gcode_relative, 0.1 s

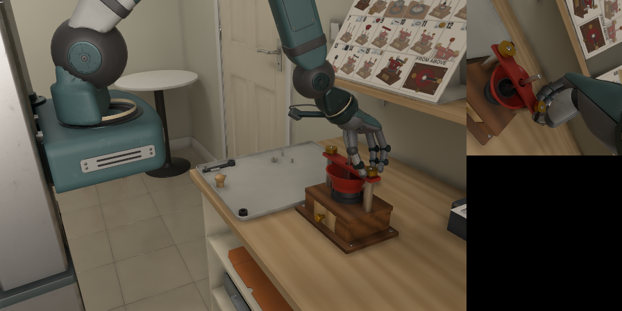R 542 -163 170, 5 -32 -95, 100 7 3, 24, tips 15 27 124, 24 65 125, 6 66 126. Base. Camera -37 -667 525, 42 81 -40, 88 -48 -4

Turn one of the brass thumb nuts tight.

G91 G1 X0.0 Y0.0 Z0.0 A0.0 B0.0 C0.0 S6.9
M100 (thumb) 1.0 7.4 -2.9
M100 (index) -1.4 -9.0 -1.8
M100 (middle) -0.1 -5.8 -2.1
